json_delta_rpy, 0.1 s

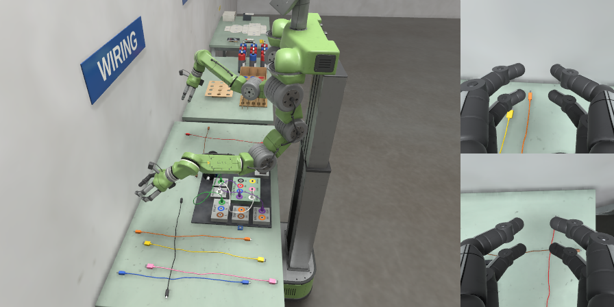R 566 -339 1102, 41 0 -91, -1 -100 0, 30, tips 18 -23 147, 18 23 146, -18 23 147, -18 -23 147. L 615 370 1034, 81 1 -59, 2 -100 0, 29, tips 18 23 147, 18 -23 147, -18 -23 147, -18 23 147. Base. Camera 188 1299 1925, 7 -80 -59, -100 -8 0

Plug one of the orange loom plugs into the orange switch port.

{"left": {"position": {"x": 4.1, "y": 3.3, "z": -21.4}, "rotation": {"roll": 0.3, "pitch": -2.4, "yaw": 0.1}}}
